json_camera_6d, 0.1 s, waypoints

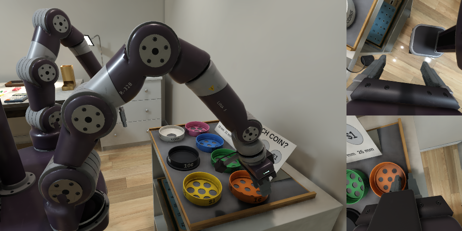R 253 204 579, 39 80 46, 26 38 -89, 22. L -269 55 918, 22 97 14, -82 26 -51, 94. Camera 486, 1 -92 -40
{"right": {"position": [0.253, 0.204, 0.579], "rotation": [0.883, -0.465, 0.056, 0.258, 0.382, -0.888], "gripper": 0.022}, "left": {"position": [-0.269, 0.055, 0.918], "rotation": [0.528, 0.007, -0.849, -0.822, 0.258, -0.508], "gripper": 0.094}}

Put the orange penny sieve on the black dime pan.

{"right": {"position": [0.254, 0.218, 0.585], "rotation": [0.881, -0.469, 0.059, 0.262, 0.382, -0.886], "gripper": 0.022}, "left": {"position": [-0.269, 0.055, 0.918], "rotation": [0.527, 0.007, -0.850, -0.822, 0.258, -0.508], "gripper": 0.094}}
